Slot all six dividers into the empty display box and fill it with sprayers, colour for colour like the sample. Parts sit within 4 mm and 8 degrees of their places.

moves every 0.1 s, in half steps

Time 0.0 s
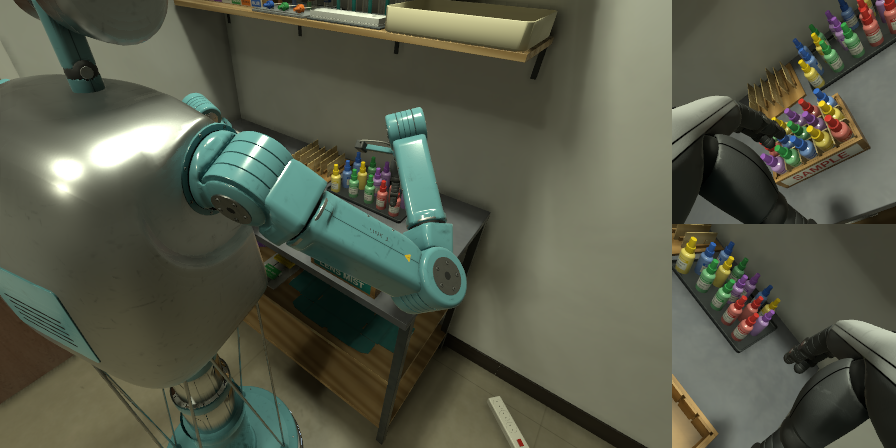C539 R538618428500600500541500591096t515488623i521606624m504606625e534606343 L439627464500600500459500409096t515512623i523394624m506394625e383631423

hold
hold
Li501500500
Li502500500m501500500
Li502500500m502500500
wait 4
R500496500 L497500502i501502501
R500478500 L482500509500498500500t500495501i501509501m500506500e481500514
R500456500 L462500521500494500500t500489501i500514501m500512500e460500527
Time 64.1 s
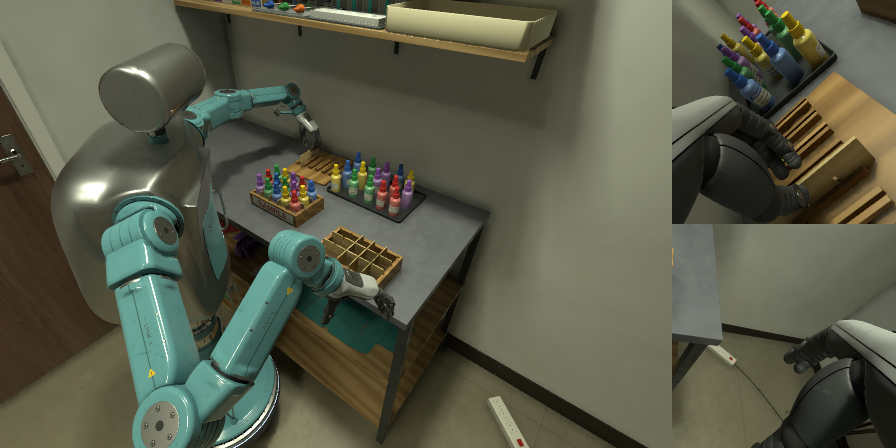C539 R508645357500600500598500518096t515488623i521606624m504606625e445634304 L474671593500600500417500556015t515468624i524438625m506438625e405615560

hold
hold
hold
L502518499t500496500i500504500m500505500
L501534497
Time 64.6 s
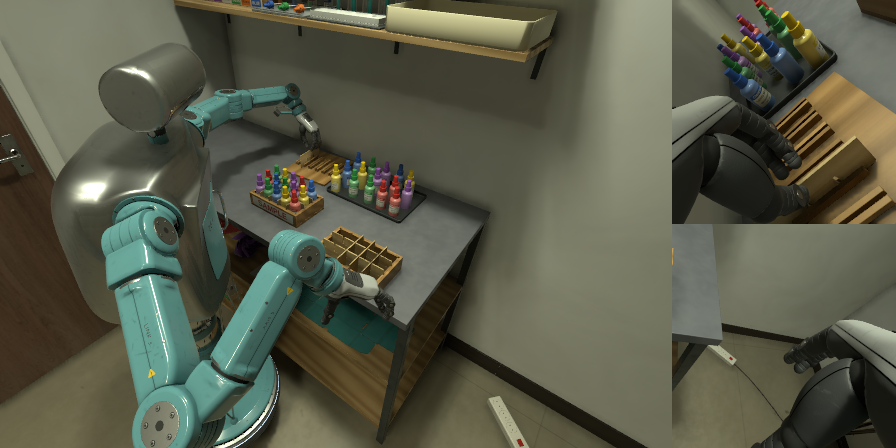C539 R508645357500600500598500518096t515488623i521606624m504606625e445634304 L474672593500600500417500556014t515468624i524439625m506439625e406616560

L501532497t500496500i500504500m500505500
L500520500t500496500i500504500m500505500
Li500504500m500505500
Lt500496500i500504500m500505500
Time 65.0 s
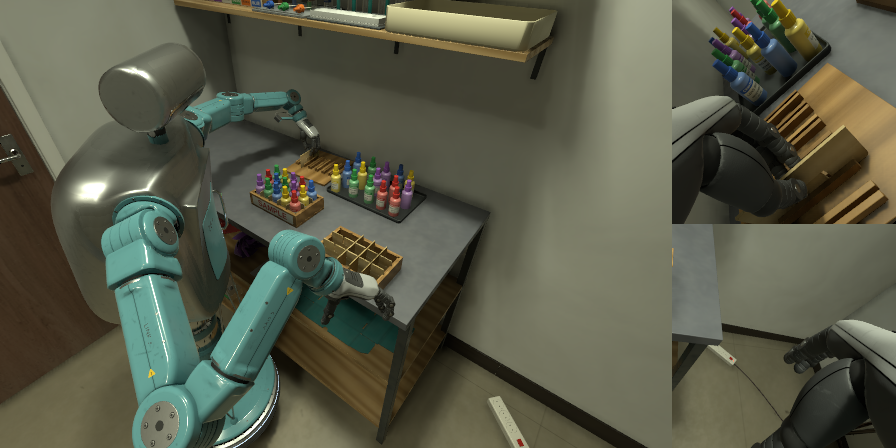C539 R508645357500600500598500518096t515488623i521606624m504606625e445634304 L474677592500600500417500556003t515463624i524444625m506445625e407618560

Lt500496500i500505500m500504500
Lt500499500i500501500m500501499
Lt500495498i499501499m500503498
Lt501490496i499503498m499505497
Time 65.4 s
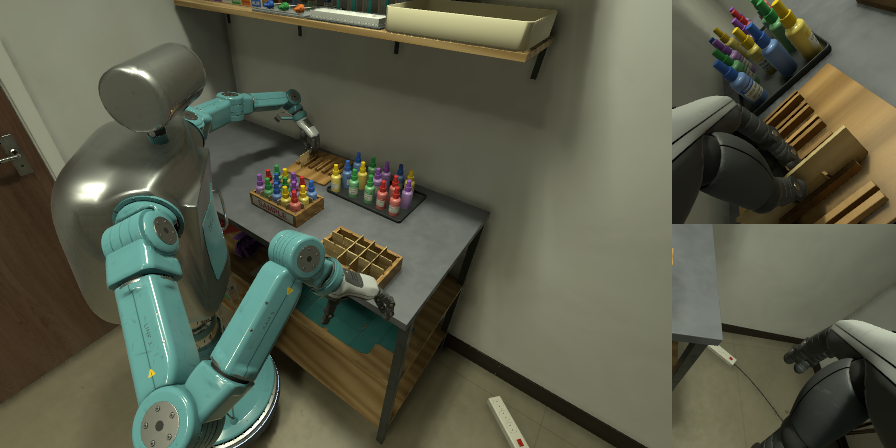C539 R509645357500600500598500518096t515488623i521606624m504606625e445634304 L474677592500600500417500556000t515462625i524446625m507447625e407618560

Lt501487495i499505498m499506497
L500496500t501489496
L500476500t501489496m500507497
L500450500
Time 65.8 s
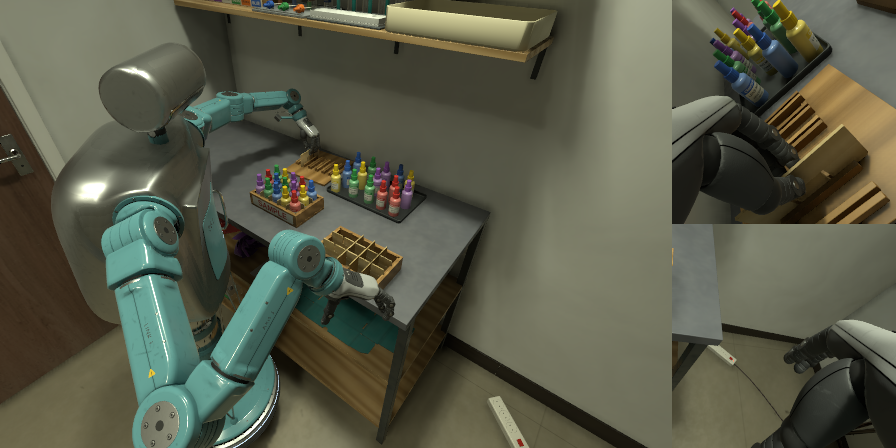C539 R509645357500600500598500518096t515488623i521606624m504606625e445634304 L474675592500600500417500556000t515460624i524447625m506447625e406617560

L500416496
L503390489
L505384471
L509394450
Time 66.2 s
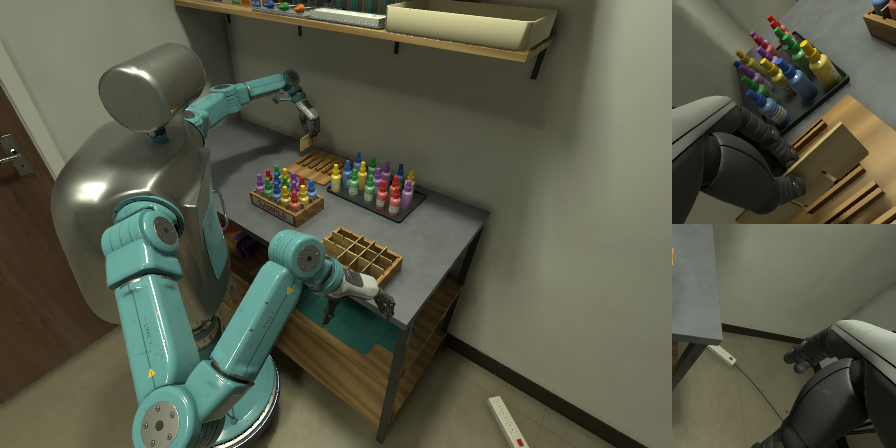C539 R508645357500600500598500518096t515488623i521606624m504606625e445634304 L474655589500600500417500556000t516460624i524447625m507448625e402611561

L515430422
L519466399500502500500
L522490380
L524498372497502499500
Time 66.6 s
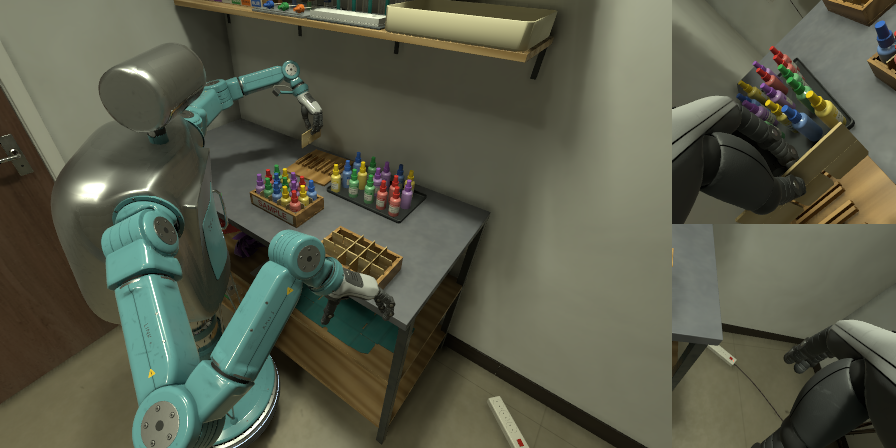C539 R509645357500600500598500518096t515488623i521606624m504606625e445634304 L478645570500600501417499556000t516460624i524447625m507448625e395609562

L524502368496502498500
L525502369e504496502
L525502369497504499500e516498499
L527500368497504499500e532498499
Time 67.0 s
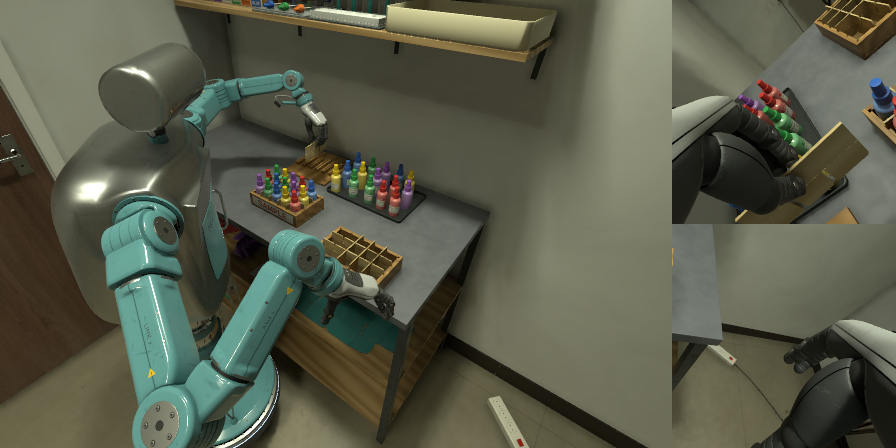C539 R508645357500600500598500518096t515488623i521606624m504606625e445634304 L484645542501600500418501558000t516460624i524447625m507448625e395608562

L526502367497504499500e545504496
L525500369
L523500370496502498500
L525500369498502497500
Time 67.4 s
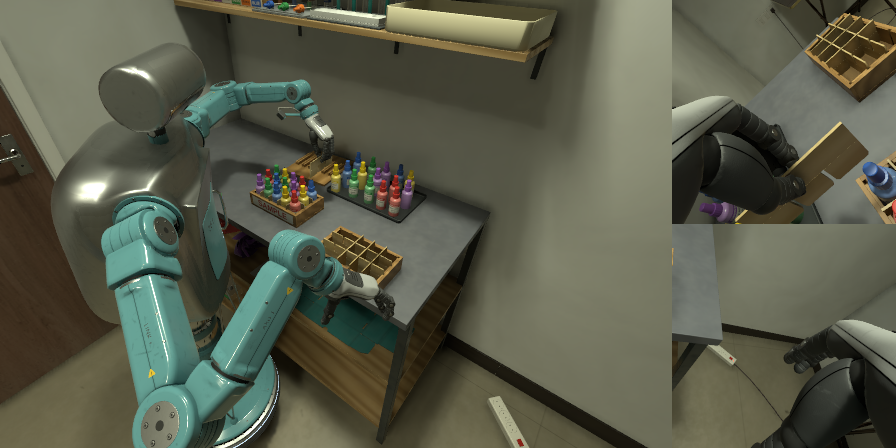C539 R508645357500600500598500518096t515488623i521606624m504606625e445634304 L489645515501600499420502559000t516460624i524447625m507448625e406609561

L525500369499502498500
L525500369497502499500e588500471
L525500369497502499500
L524500372499502498500
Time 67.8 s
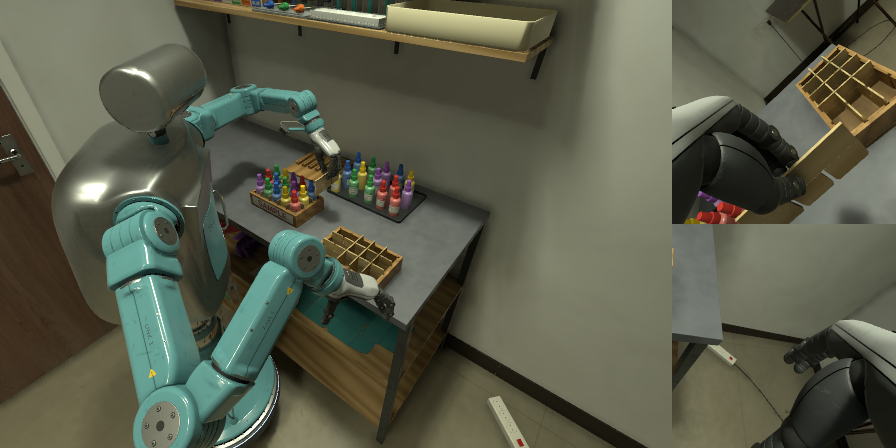C539 R508645357500600500598500518096t515488623i521606624m504606625e445635304 L495645487502600498421503561000t516460624i524447625m507448625e426610554

L523500370499502498500
L523500370
L524508375499502498500e586498423
L523520385e573504424
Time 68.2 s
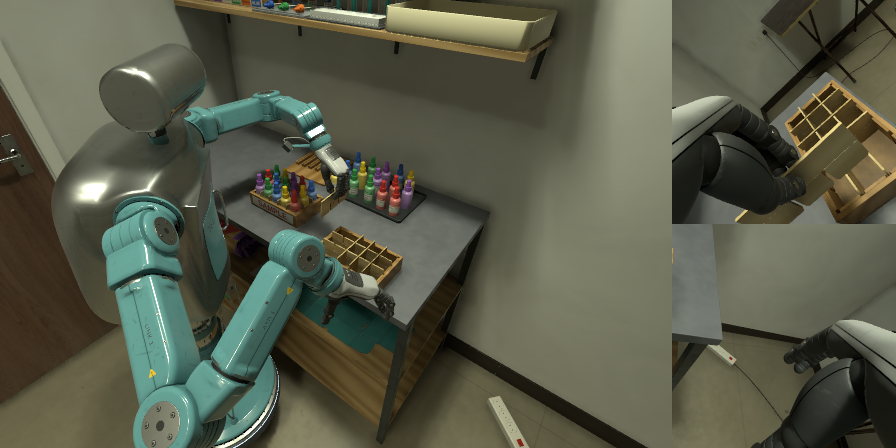C539 R509645357500600500598500518096t515488623i521606624m504606625e445634304 L500645460503600498421503562000t516460624i524447625m507448625e446610540

L516546415e550520441
L510568447e527536464
L507560477497500499500
L503538493
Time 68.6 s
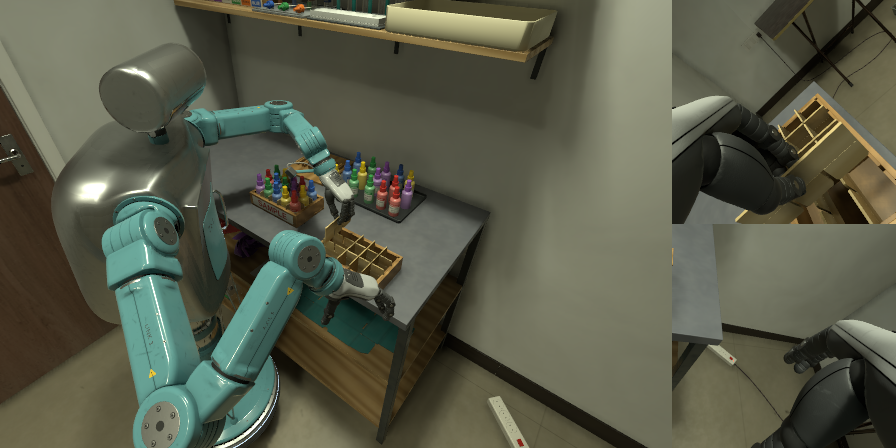C539 R509645357500600500598500518096t515488623i521606624m504606625e445634304 L503656447503600498422504562000t516460624i524447625m507448625e454615530

L500518500
hold
hold
hold
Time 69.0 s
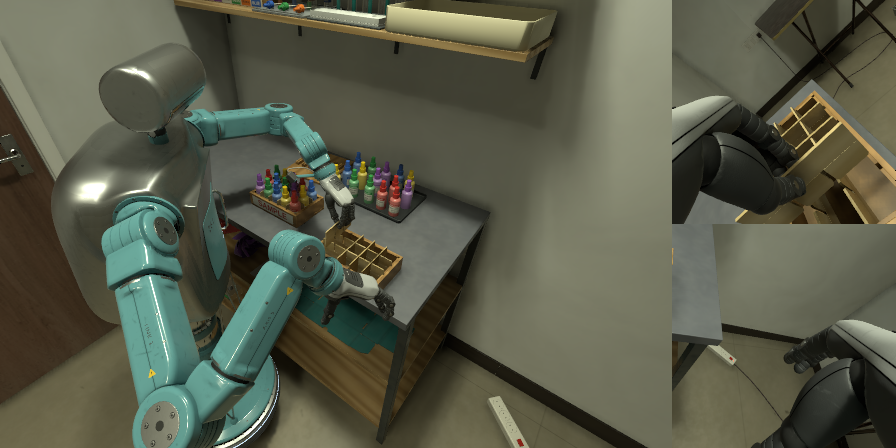C539 R509645357500600500598500518096t515488623i521606624m504606625e445634304 L503659447503600497422504562000t516460624i524447625m507448625e453617530

L498510501498506497500
L499518503497510492500
L501518502
L500514500
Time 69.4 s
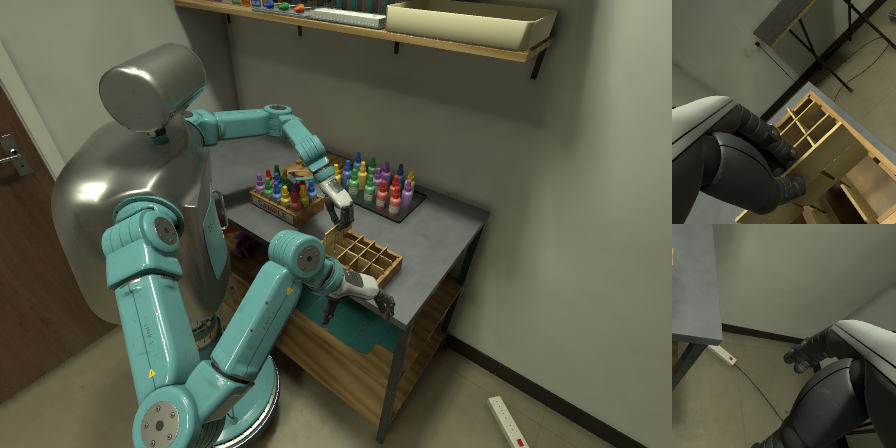C539 R508645357500600500598500518096t515488623i521606624m504606625e445634304 L503661447506600496425508565000t516460624i524447625m507448625e452619532

L500516500
L500520500
L500532500
L500542500
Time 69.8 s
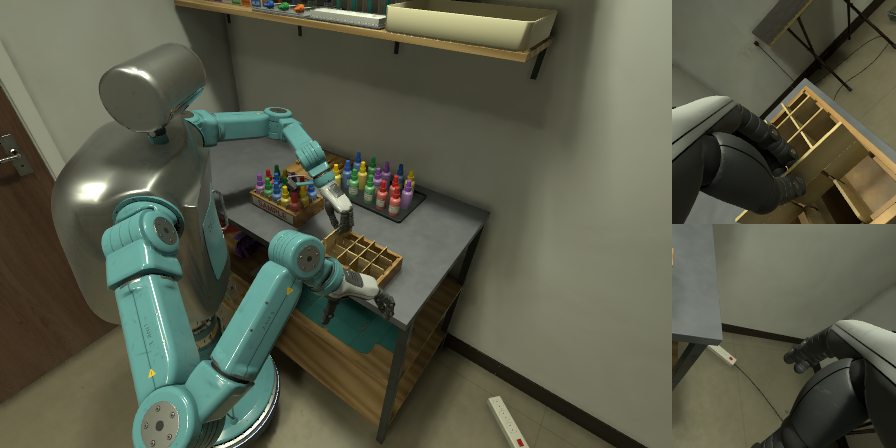C539 R508645357500600500598500518096t515488623i521606624m504606625e445634304 L503666447507600496425508565000t516460624i524447625m507448625e451622532

L500548500
L500548500
L500540500
L500528500
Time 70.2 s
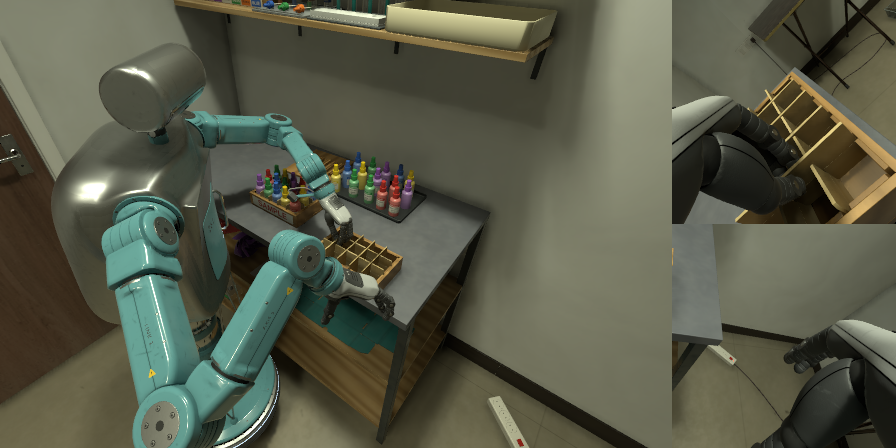C539 R509645357500600500598500518096t515488623i521606624m504606625e445634304 L503676447506600496425508565000t516460624i524447625m507448625e450627531

L500514500
L500506500
hold
hold
L500500500t501495498i499502499m499504498
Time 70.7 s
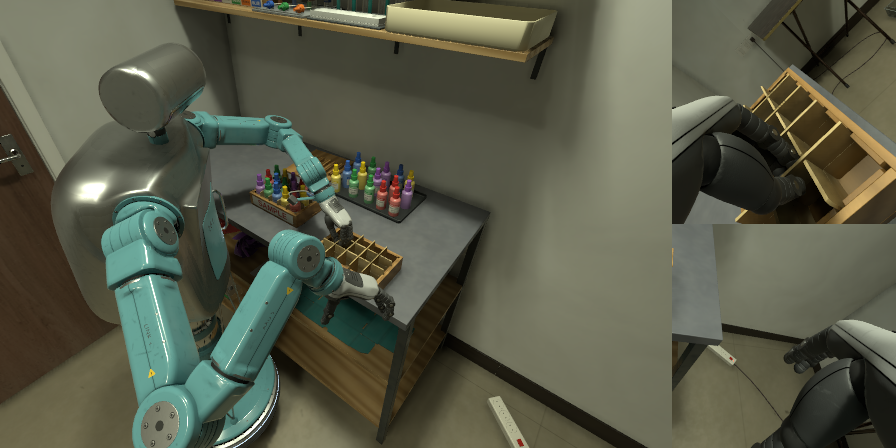C539 R508645357500600500598500518096t515488623i521606624m504606625e445634304 L503677447507600496425508565000t516460624i524447625m507448625e450628531

Lt500501500i500501500m500501500
L500498500i500499500m500499500
L500496500t500501500i500498500m500498500
L500492500t500501500i500497500m500497500
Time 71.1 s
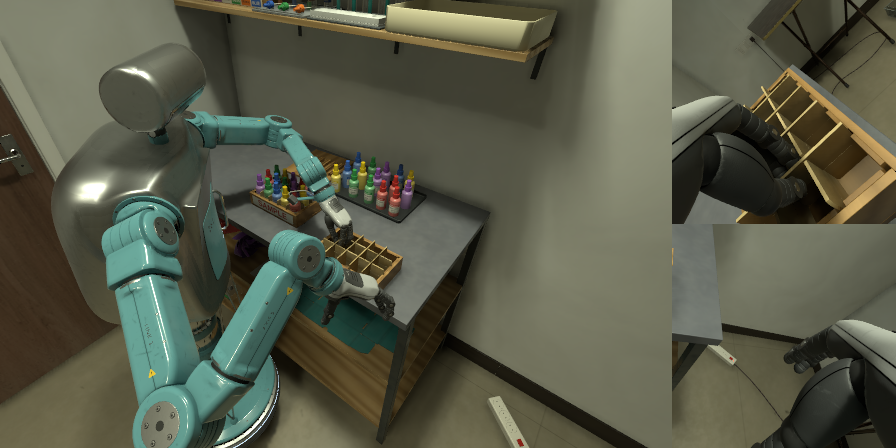C539 R509645357500600500598500518096t515488623i521606624m504606625e445634304 L503677447506600496425507565002t516462624i524445625m507446626e450628531

L500486500t500502500i500497500m500497500
L500474500t500506500i500494500m500492500e502480503
L500460500t500505500e505472504
L500436500i500496500e506462506
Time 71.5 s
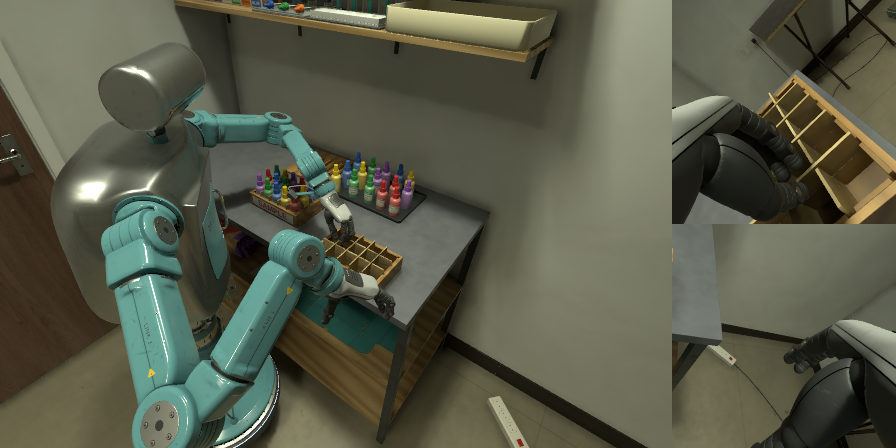C539 R509645357500600500598500518096t515488623i521606624m504606625e445634304 L503672447507600496425508565012t515467624i524440625m507439625e451624531

L500416500e508454505
L500404500e508448502
L500410500e507450500
L500428500
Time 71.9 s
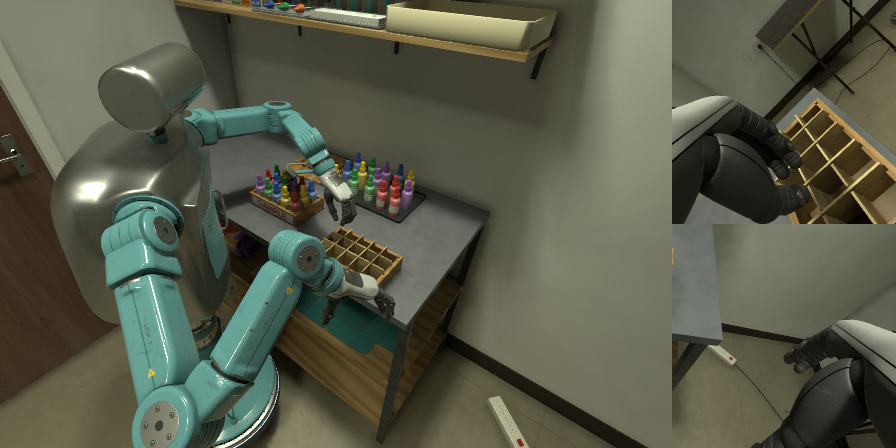C539 R508645357500600500598500518096t515488623i521606624m504606625e445634304 L503653447507600496425508565015t516468624i524438625m507437626e452614532

L500452500
L500476500
hold
hold
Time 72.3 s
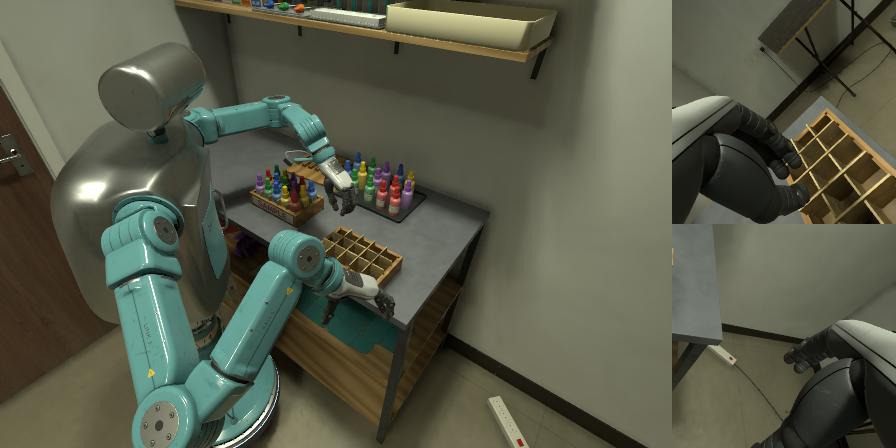C539 R508645357500600500598500518096t515488623i521606624m504606625e445634304 L503647447506600496425508565015t516468624i524438625m507437626e453611532

hold
hold
hold
L500502500
hold
L500502500
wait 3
